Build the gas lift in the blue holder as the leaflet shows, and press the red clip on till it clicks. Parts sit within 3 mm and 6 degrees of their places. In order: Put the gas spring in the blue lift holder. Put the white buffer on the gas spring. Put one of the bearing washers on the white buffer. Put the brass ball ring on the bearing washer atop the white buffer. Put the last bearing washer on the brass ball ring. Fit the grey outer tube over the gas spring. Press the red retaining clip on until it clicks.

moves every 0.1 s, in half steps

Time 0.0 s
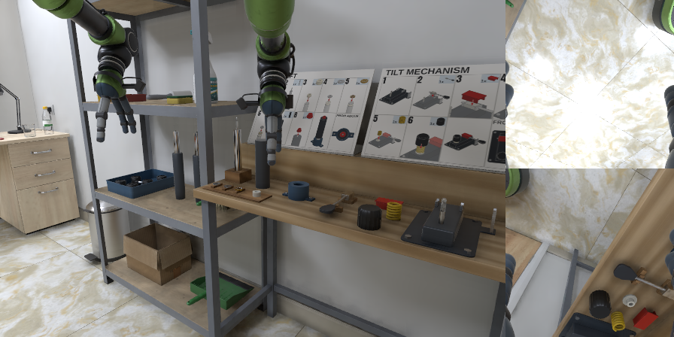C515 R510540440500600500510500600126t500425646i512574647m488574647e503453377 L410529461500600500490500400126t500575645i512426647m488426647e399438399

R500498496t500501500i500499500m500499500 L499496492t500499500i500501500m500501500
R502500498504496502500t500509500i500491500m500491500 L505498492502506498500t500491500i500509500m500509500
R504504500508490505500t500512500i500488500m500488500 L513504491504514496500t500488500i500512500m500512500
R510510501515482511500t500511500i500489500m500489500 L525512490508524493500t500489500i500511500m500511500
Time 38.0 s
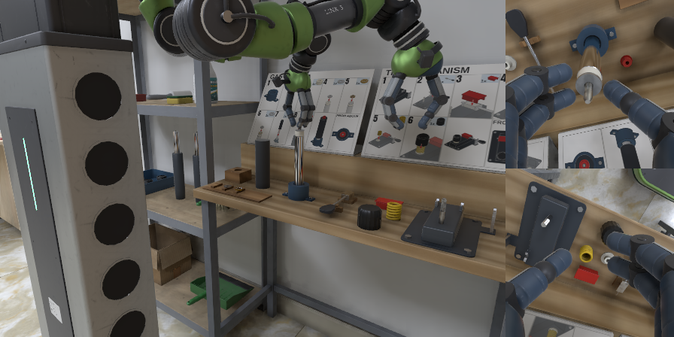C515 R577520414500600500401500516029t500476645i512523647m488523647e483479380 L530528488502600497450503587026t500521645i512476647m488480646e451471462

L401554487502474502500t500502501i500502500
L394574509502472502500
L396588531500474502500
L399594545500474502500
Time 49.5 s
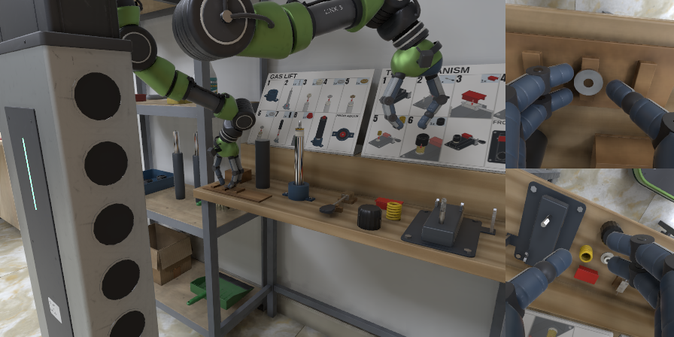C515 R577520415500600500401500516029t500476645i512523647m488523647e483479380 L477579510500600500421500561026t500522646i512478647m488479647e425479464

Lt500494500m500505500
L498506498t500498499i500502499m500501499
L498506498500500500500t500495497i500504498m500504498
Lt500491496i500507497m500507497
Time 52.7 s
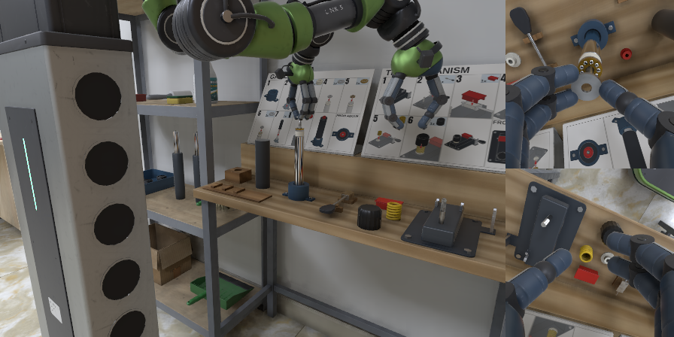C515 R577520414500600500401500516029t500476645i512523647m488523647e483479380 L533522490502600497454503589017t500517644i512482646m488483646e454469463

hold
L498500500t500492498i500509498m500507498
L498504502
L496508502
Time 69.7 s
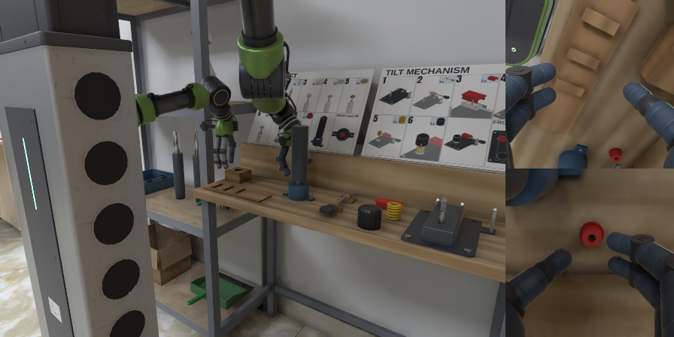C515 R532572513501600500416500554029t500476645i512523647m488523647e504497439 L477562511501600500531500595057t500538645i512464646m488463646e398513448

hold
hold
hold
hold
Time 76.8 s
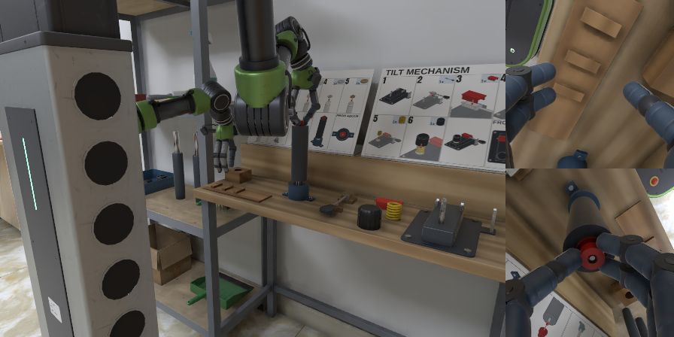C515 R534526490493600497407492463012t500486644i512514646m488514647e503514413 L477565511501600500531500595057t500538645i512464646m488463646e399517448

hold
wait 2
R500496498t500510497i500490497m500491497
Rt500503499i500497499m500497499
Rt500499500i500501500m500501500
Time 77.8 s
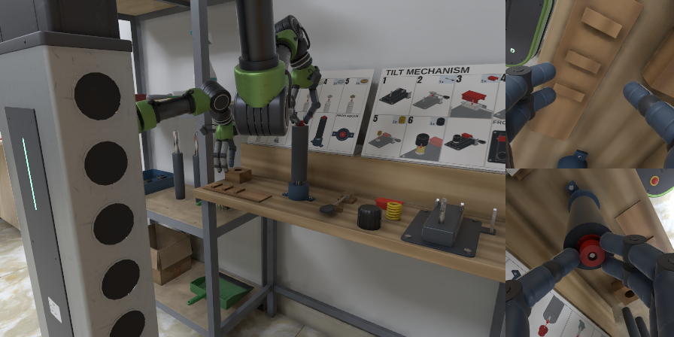C515 R533525490493600498407493463017t500483645i512517647m488517647e503513413 L477565511501600500531500595057t500538645i512464646m488463646e399517448

R500462496t500487500i500513500m500512500
R503440486500500498500t500486500m500513500
R510424469502500496500m500510500
R520426440502498494500t500495501
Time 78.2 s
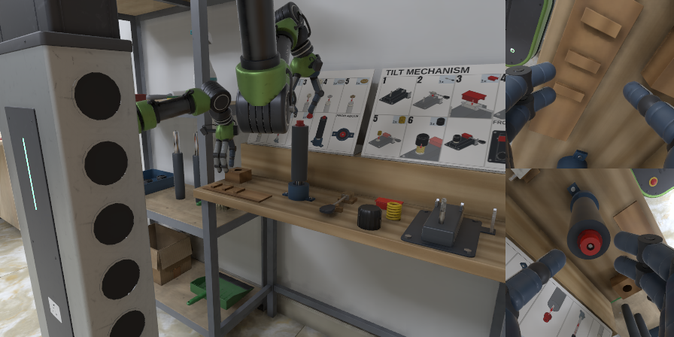C515 R534516488495600498407494463042t500470645i512529647m488529647e504513416 L477565511501600500531500595057t500538645i512464646m488463646e399517448

R528434416504498494500
R532450406501498492500
R530460408501500492500
R525470424
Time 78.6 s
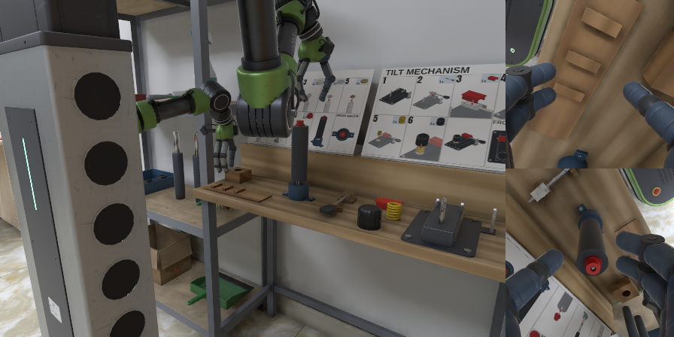C515 R539508474499600500408499462044t500469646i512530647m488530647e504514412 L477565511501600500531500595057t500538645i512464646m488463646e399517448

R516478445500500496500
R510486467
R505494484500500498500
hold
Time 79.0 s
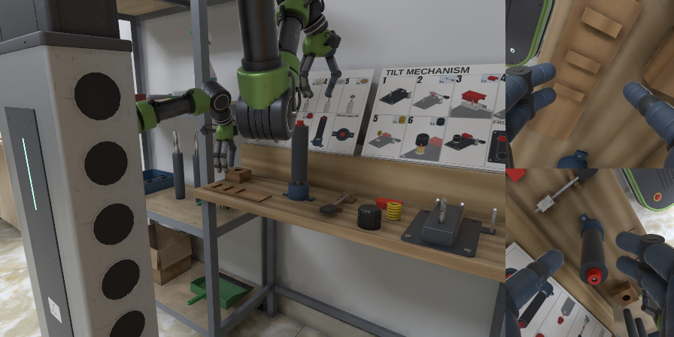C515 R541506469500600500407500462044t500469646i512530647m488530647e505515409 L477565511501600500531500595057t500538645i512464646m488463646e399517448

hold
hold
R498498498
hold
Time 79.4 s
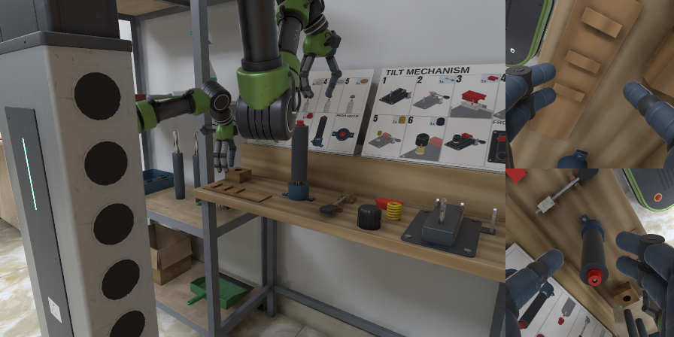C515 R541506469500600500407500462044t500469646i512530647m488530647e505515409 L477565511501600500531500595057t500538645i512464646m488463646e399517448

hold
hold
hold
hold
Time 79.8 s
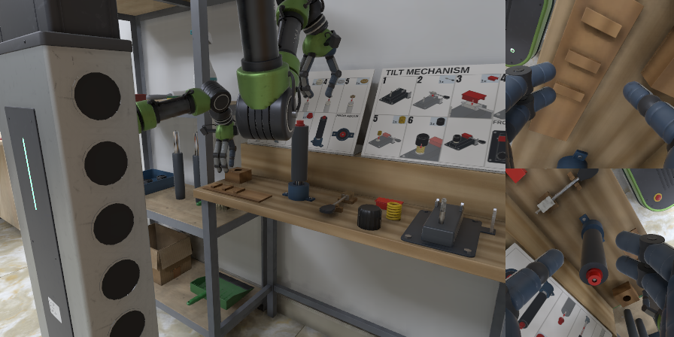C515 R541506469500600500407500462044t500469646i512530647m488530647e505515409 L477565511501600500531500595057t500538645i512464646m488463646e399517448

done
